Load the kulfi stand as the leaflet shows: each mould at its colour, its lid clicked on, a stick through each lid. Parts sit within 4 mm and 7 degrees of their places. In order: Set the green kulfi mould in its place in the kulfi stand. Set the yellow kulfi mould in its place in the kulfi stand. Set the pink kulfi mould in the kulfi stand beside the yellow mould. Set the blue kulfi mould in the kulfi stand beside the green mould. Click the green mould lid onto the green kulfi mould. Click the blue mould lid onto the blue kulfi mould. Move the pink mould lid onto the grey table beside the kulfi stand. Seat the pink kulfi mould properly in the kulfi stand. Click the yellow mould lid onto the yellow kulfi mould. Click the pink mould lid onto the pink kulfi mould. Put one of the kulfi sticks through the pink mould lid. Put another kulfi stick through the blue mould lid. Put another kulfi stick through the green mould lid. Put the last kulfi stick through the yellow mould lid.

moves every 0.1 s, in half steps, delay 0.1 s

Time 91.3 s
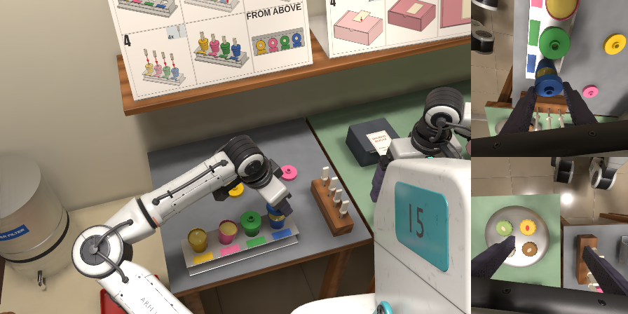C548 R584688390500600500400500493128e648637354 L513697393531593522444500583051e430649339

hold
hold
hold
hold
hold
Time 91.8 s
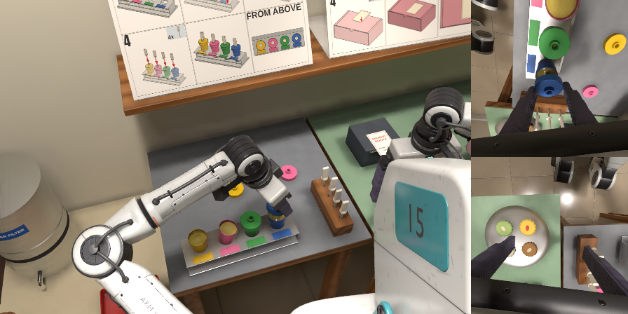C548 R584688390500600500400500493128e648637354 L513697393531593522444500583051e430649339

hold
hold
hold
L504510501
L508520499
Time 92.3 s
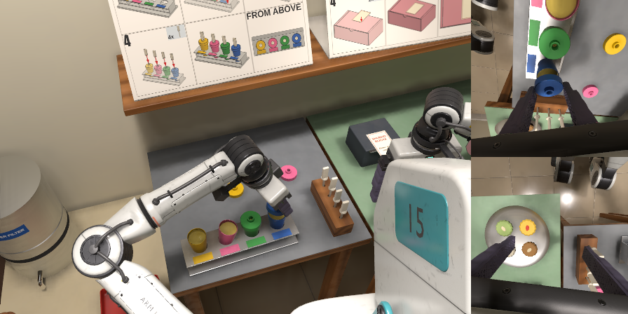C548 R584688390500600500400500493128e648637354 L513697394531593522444500583051e430649340

L507520498
L503516500
L500512500
hold
L496502499
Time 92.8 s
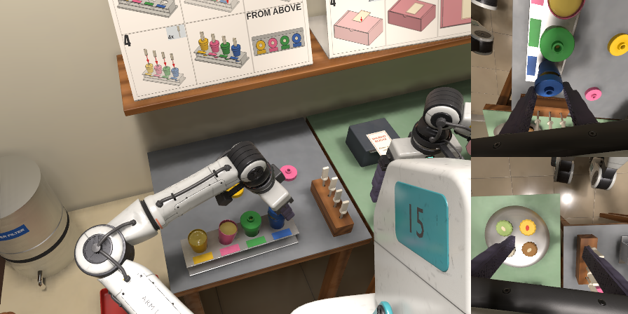C548 R584688390500600500400500493128e648637354 L514702393531593522444500583051e430651340

L493500496
L493500496
L494502495499500499500
L496504496501500496500
L499504499504500493500
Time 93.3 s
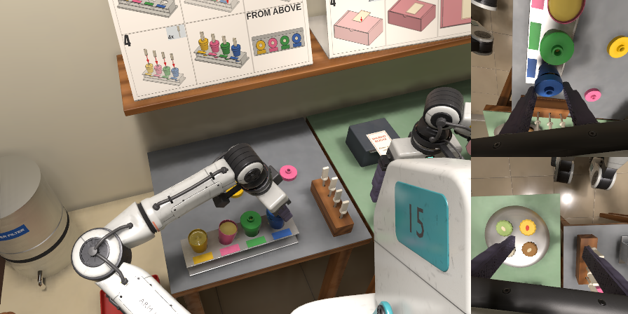C548 R584689390500600500400500493128e648637354 L513702392532592521444500583051e428652338

L499504499508500488500
L500504500512500484500
L501504501513500482500
L501502501512500481500
hold
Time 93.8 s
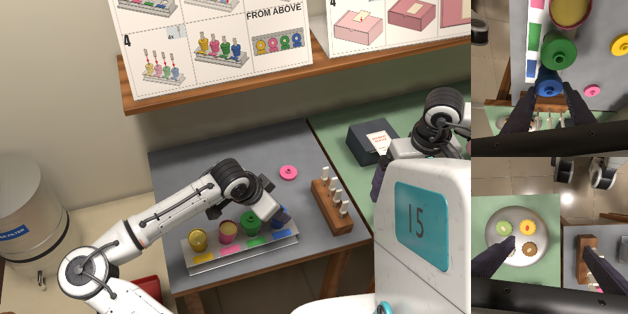C548 R584688390500600500400500493128e648637354 L513703392544585530444500583051e421658330

L500500500503500497500
hold
hold
L500508500
L501518501
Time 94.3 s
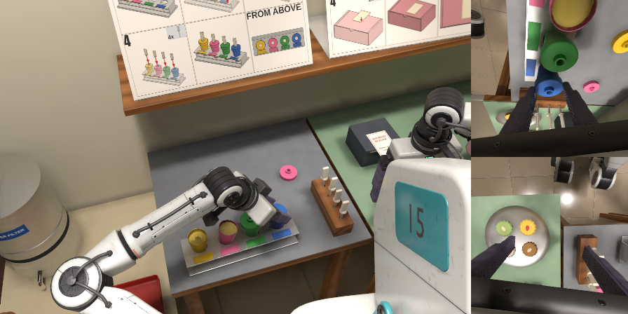C548 R584688390500600500400500493128e648637354 L513704393546583532444500583051e420659329

L500520500
L499526499
hold
L499520499
L499506499
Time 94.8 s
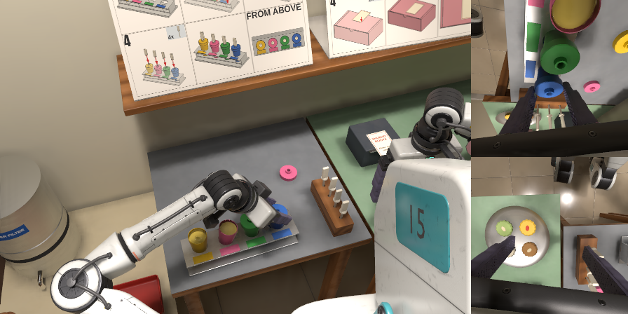C548 R584688389500600500400500493128e648637354 L513705393548582533444500583051e419660329

L499490499
L500476500e503486503
L500468500e503482500
L500480500e501486499
hold
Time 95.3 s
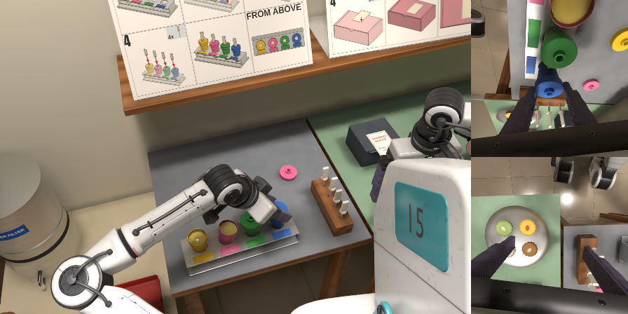C548 R584688390500600500400500493128e648637354 L513700393546583532444500583051e420657330

hold
hold
hold
hold
hold
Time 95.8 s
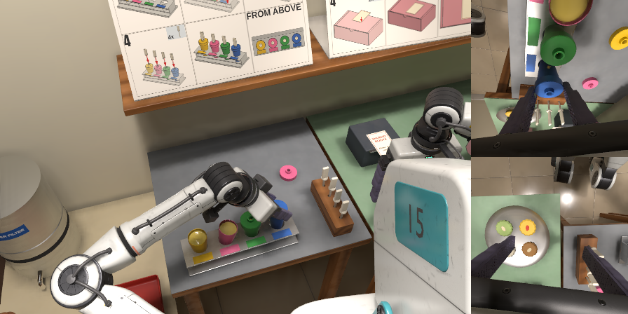C548 R584688390500600500400500493128e648637354 L513700393546583532444500583051e420657330

L500514500
L501526501
L501522501
L499512501
L500506500
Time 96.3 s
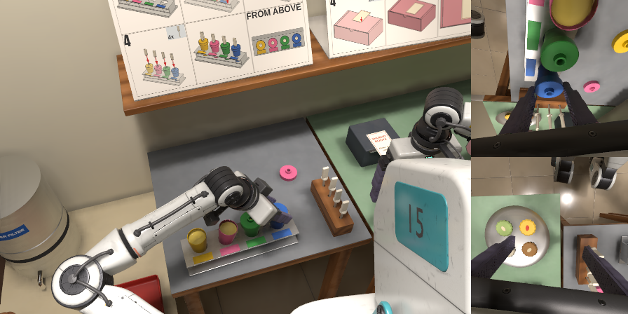C548 R584688390500600500400500493128e648637354 L513704393546583532444500583051e420658330

L500504500497500500510
L500502500497500500508
L500500500500500500500
hold
hold
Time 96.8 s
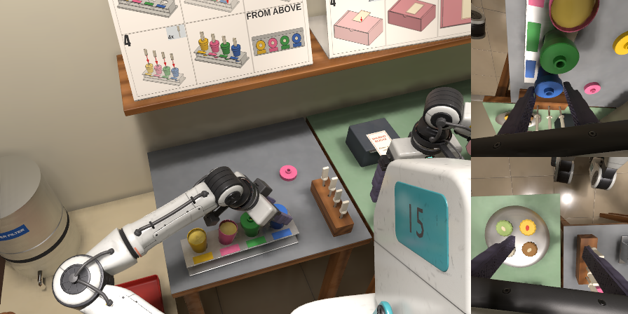C548 R584688390500600500400500493128e648637354 L513705393546583531444501583061e420658330

hold
hold
hold
hold
hold
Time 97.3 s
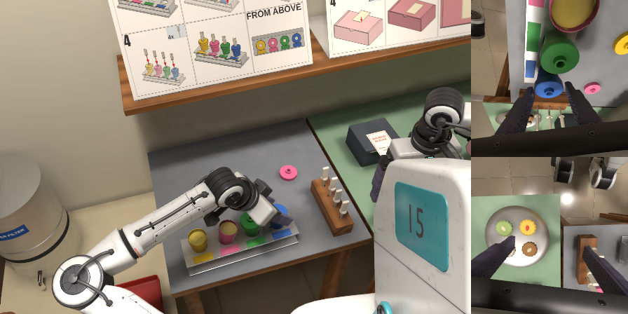C548 R584688390500600500400500493128e648637354 L513705393546583531444501583059e420658330

hold
hold
hold
hold
hold
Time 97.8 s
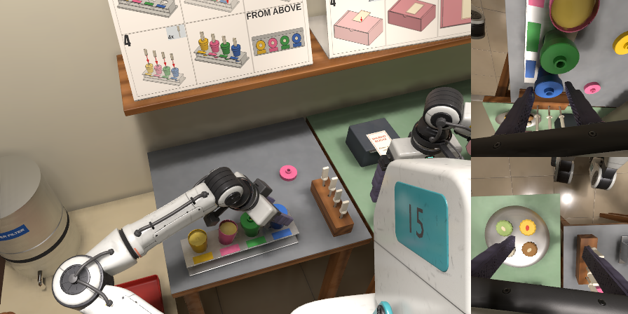C548 R584688390500600500400500493128e648637354 L513705393546583531444501583059e420658330

hold
hold
hold
hold
hold
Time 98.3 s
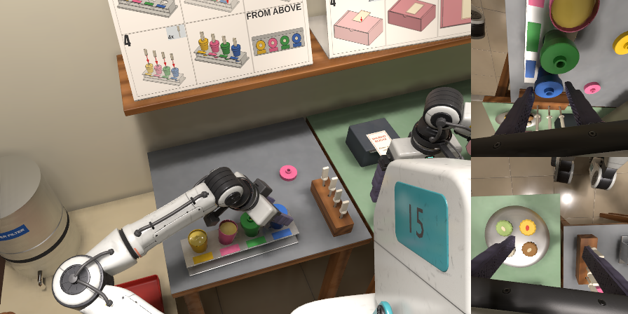C548 R584688390500600500400500493128e648637354 L513705393546583531444501583059e420658330

L500486500
L500472500
L500468500
L500470503
L507478519
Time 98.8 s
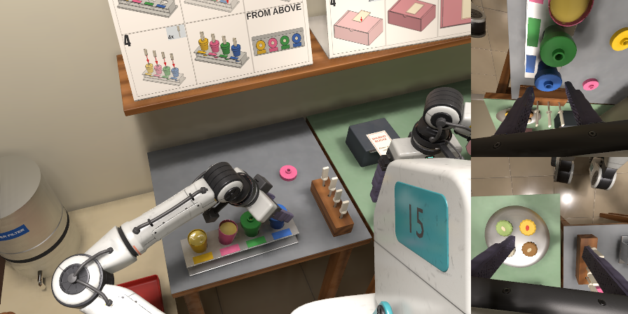C548 R584688390500600500400500493128e648637354 L513700393546583531444501583059e421656330

L514488536501500501515
L521500558500500503500
L520508577e543490551
L516520584497498503500
L514530584497498503500
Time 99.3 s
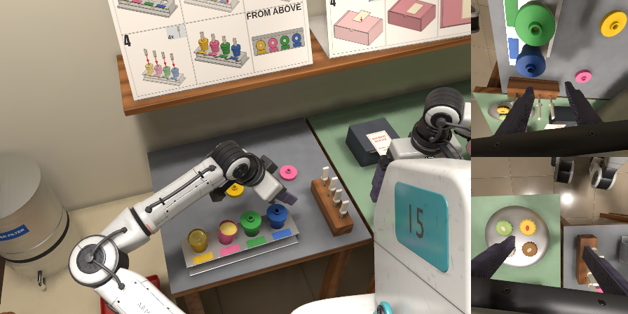C548 R584688390500600500400500493128e648637354 L517698408545584531444500583074e431654342

L509538583498500506500
L508542582498500506500
L508542582498498506500
L508540579499500504500e558508540
L505530563499500504500e552508532
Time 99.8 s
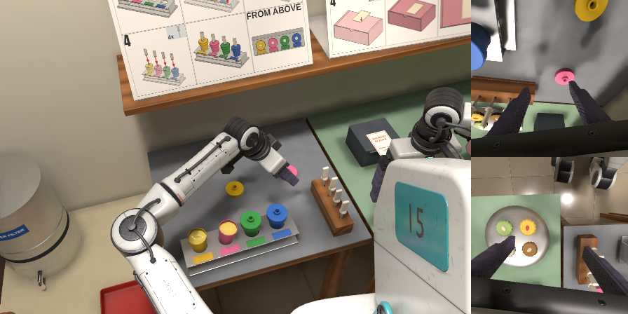C548 R584688390500600500400500493128e648637354 L520709430541587527444501583074e446658356

L504520546500500506500e541510523
L502512525e522506511
hold
hold
hold
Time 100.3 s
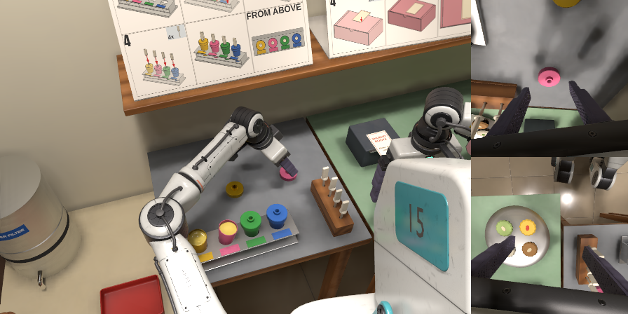C548 R584688390500600500400500493128e648637354 L521713438539588526444500583074e452660359

hold
hold
hold
L509524508
L519550514
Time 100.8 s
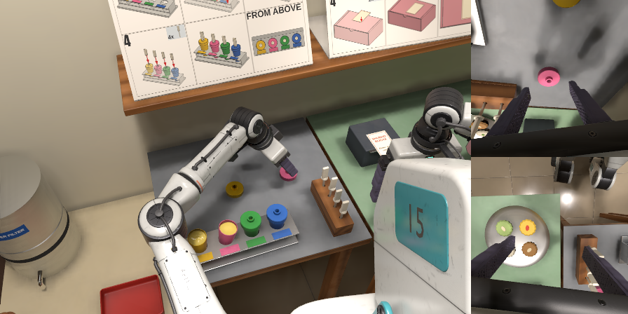C548 R584688390500600500400500493128e648637354 L521713438539588527444500583074e453660359

L524558516
L521548516
L515532510
L507520507
L503508503
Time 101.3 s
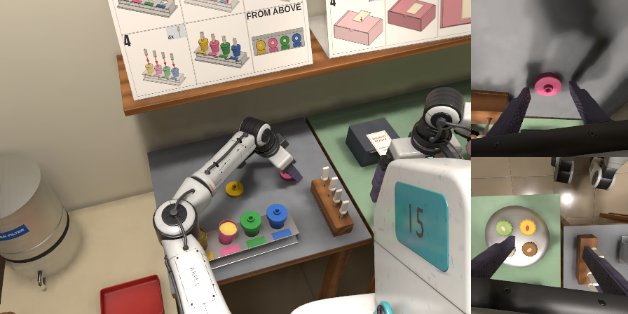C548 R584689390500600500400500493128e648637354 L526725442539588526444500583074e458667362

hold
hold
L500500500501500499460
L500500500500500500460
L500500500500500500460
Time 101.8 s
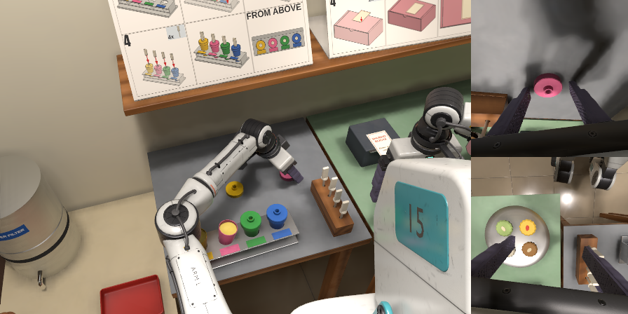C548 R584688390500600500400500493128e648637354 L526726442539588526444500583074e458667362

hold
L500500500500498500460
L500500500500500500490
L500500500500500500490
L500500500500500500490
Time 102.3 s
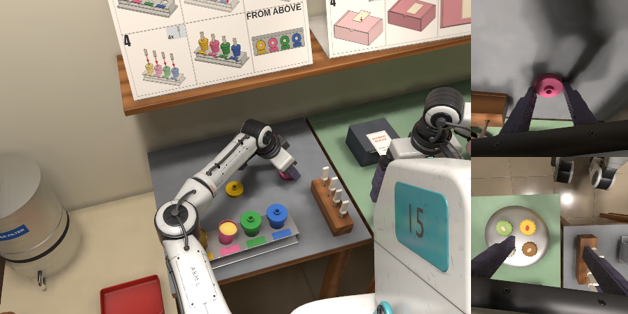C548 R584688390500600500400500493128e648637354 L526726442539588527444500583051e458667362

hold
hold
hold
hold
hold
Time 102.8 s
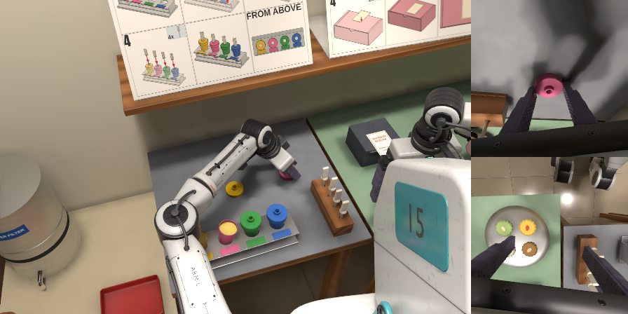C548 R584688390500600500400500493128e648637354 L526726442539588527444500583051e458667362

hold
hold
hold
hold
hold
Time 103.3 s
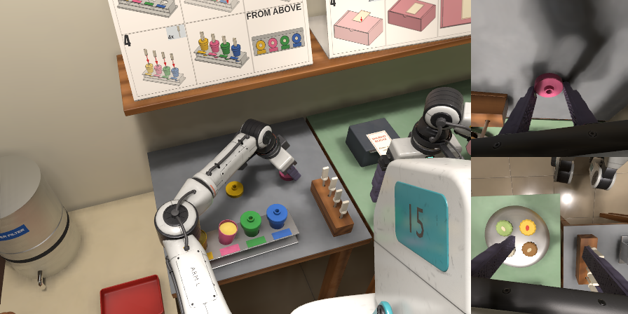C548 R584688390500600500400500493128e648637354 L526726442539588527444500583051e458667362

hold
hold
hold
L499488499
L495476493e494478498
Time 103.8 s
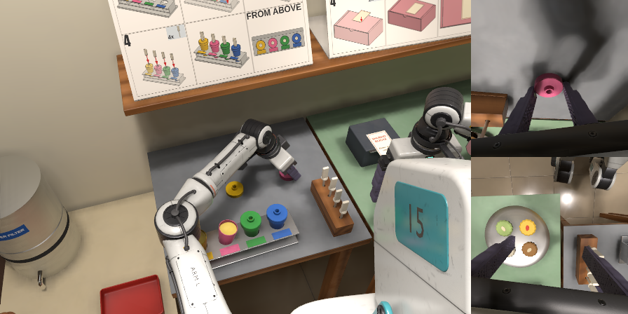C548 R584689390500600500400500493128e648637354 L526725442539588527444500583051e458666362

L483472477497500503500e478476489
L468474458496500504500e459480480
L453468445496500504500e441474467
L444460434496502504500
L441452431495502506500
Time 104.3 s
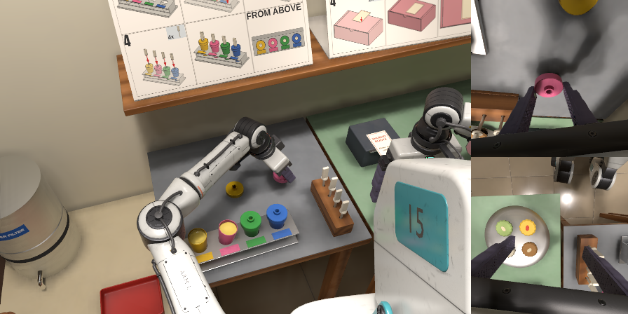C548 R584689390500600500400500493128e648637354 L518717432536590526444499583051e445659355

L441450434492502506500
L439448436492502506500
L439448436495500506500
L439450433495500506500
L441454431493502507500e460478451
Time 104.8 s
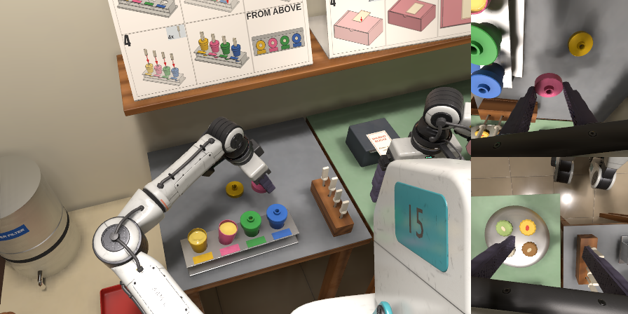C548 R584688390500600500400500493128e648637354 L501704414531592522444499583051e431654342

L440462429493502507500e460482449
L440470423493500507500e461492447
L444484416493500507500e460500440
L449496415493500507500
L462506429
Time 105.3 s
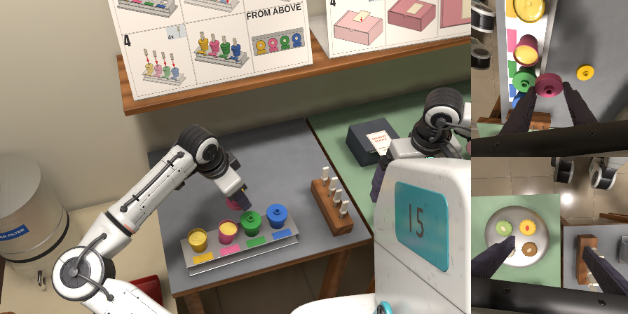C548 R584689390500600500400500493128e648637354 L486696393525595518444499583051e419652326

L474510448495500503500
L485508471
hold
hold
hold
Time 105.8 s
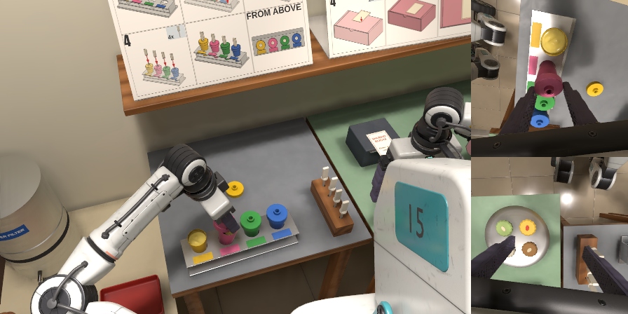C548 R584688390500600500400500493128e648637354 L481697384523596516444500583051e416654321

hold
hold
hold
hold
hold
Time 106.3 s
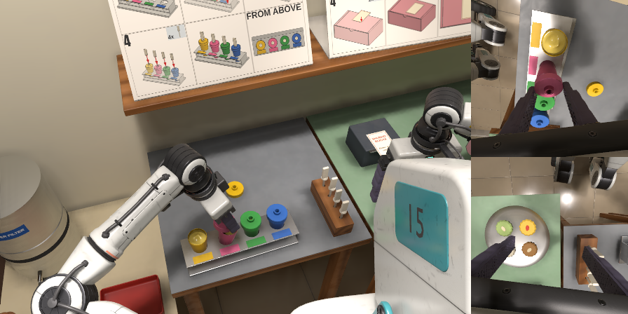C548 R584688390500600500400500493128e648637354 L481698384523596515444500583051e416654321

hold
hold
hold
hold
hold
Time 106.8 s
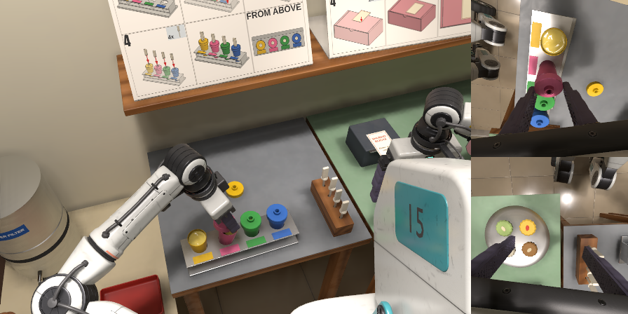C548 R584688390500600500400500493128e648637354 L481698384523596515444500583051e416654321

hold
hold
hold
hold
hold
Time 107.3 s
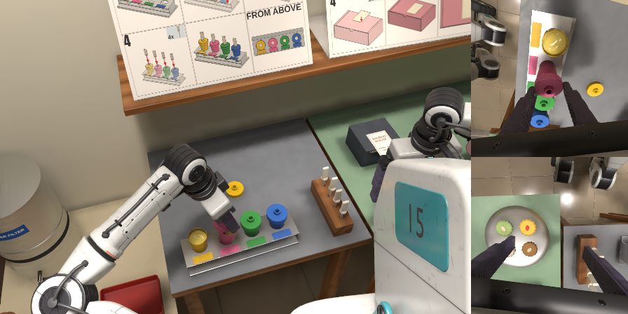C548 R584688390500600500400500493128e648637354 L481698384523596515444500583051e416654321

hold
hold
hold
hold
hold
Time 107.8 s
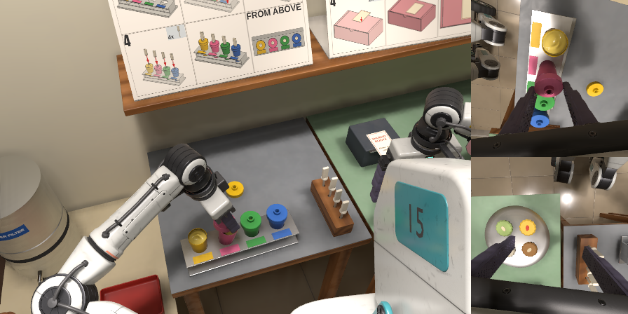C548 R584688390500600500400500493128e648637354 L481698384523596515444500583051e416654321

hold
hold
hold
hold
hold
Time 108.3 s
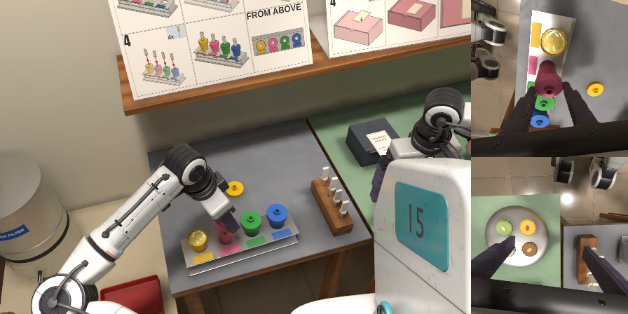C548 R584688390500600500400500493128e648637354 L481698384523596515444500583051e416654321

hold
hold
hold
hold
hold
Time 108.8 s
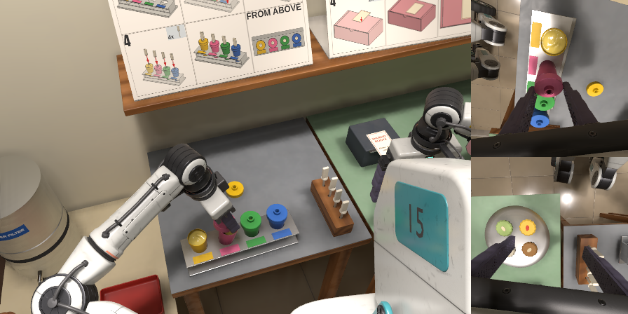C548 R584688390500600500400500493128e648637354 L481698384523596515444500583051e416654321

hold
hold
hold
hold
hold
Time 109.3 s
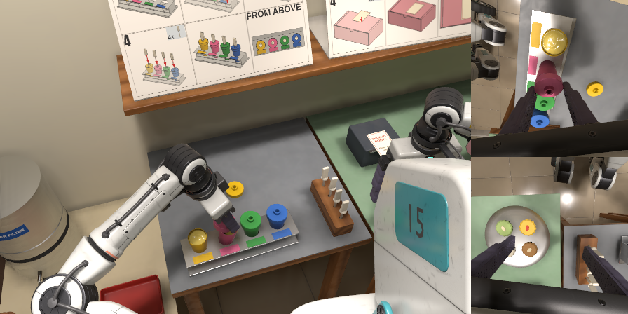C548 R584688390500600500400500493128e648637354 L481698384523596515444500583051e416654321

hold
hold
hold
hold
hold
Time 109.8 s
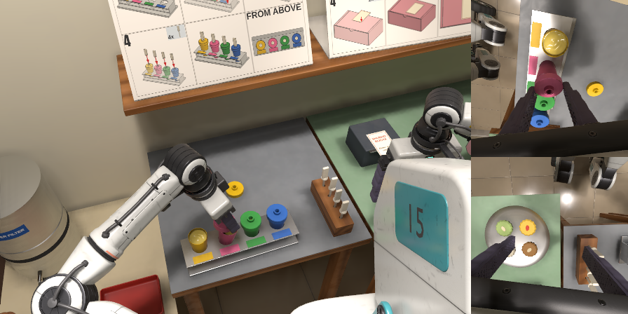C548 R584688390500600500400500493128e648637354 L481698384523596515444500583051e416654321

hold
hold
hold
hold
hold
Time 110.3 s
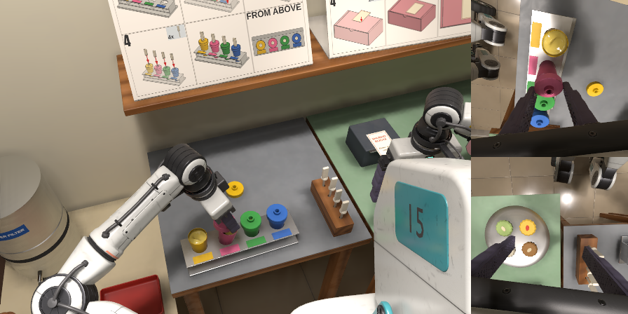C548 R584688390500600500400500493128e648637354 L481698384523596515444500583051e416654321

hold
hold
hold
hold
hold
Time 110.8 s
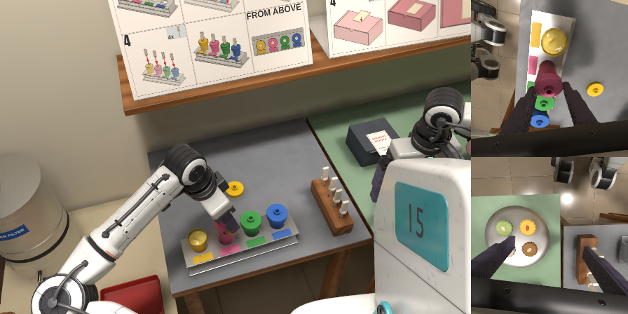C548 R584688390500600500400500493128e648637354 L481698384523596515444500583051e416654321

hold
hold
hold
hold
hold
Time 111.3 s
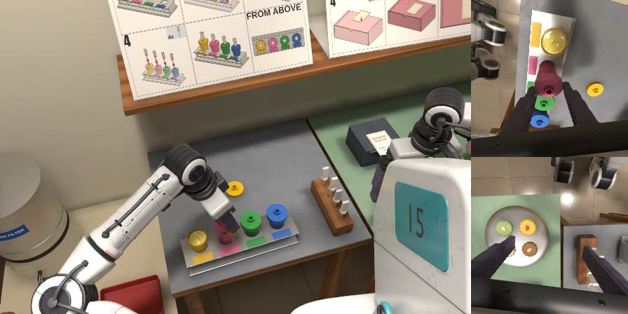C548 R584688390500600500400500493128e648637354 L481698384523596515444500583051e416654321

hold
hold
hold
hold
hold
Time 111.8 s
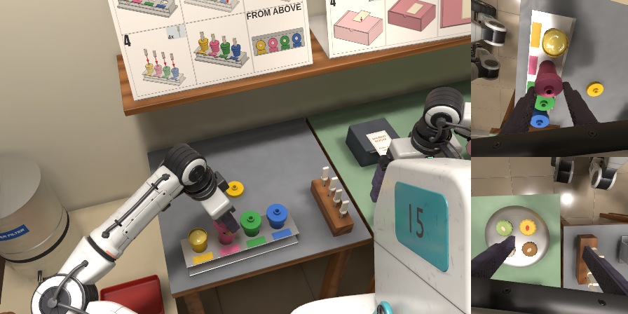C548 R584688390500600500400500493128e648637354 L481698384523596515444500583051e416654321

hold
hold
hold
hold
hold
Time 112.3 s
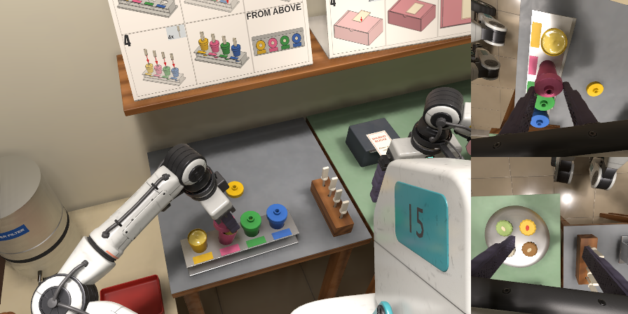C548 R584688390500600500400500493128e648637354 L481698384523596515444500583051e416654321

hold
hold
hold
hold
hold
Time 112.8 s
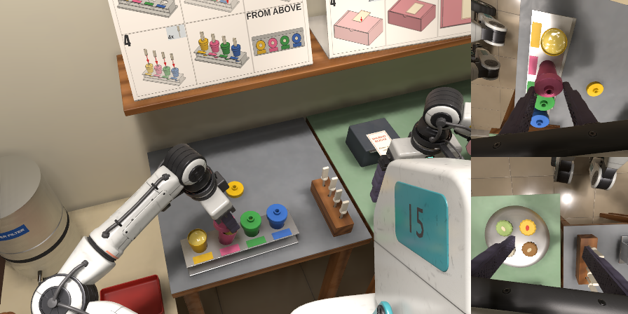C548 R584688390500600500400500493128e648637354 L481698384523596515444500583051e416654321

hold
hold
hold
hold
hold
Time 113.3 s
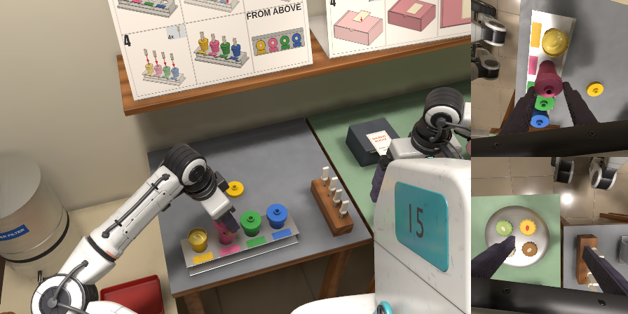C548 R584688390500600500400500493128e648637354 L481698384523596515444500583051e416654321

hold
hold
hold
hold
hold
